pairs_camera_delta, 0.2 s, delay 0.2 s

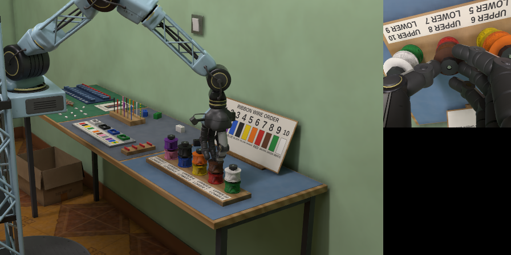R 89 97 1988, 0 95 30, -35 -28 89, 24, tips 0 -21 174, 30 16 175, 0 26 178, -30 14 176. Base. Camera 821, 1 -95 -31

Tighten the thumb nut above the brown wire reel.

position x=-2 y=+0 z=-1 rotation rx=-0.2 ry=+44.1 rz=+14.3 grip=-15 thumb thumb_x=+0 thumb_y=+18 thumb_z=-7 index index_x=+0 index_y=-5 index_z=-1 middle middle_x=+0 middle_y=-17 middle_z=-5 ring ring_x=+0 ring_y=-6 ring_z=-2 | base forward=+0 left=+0 turn_left=+0.0
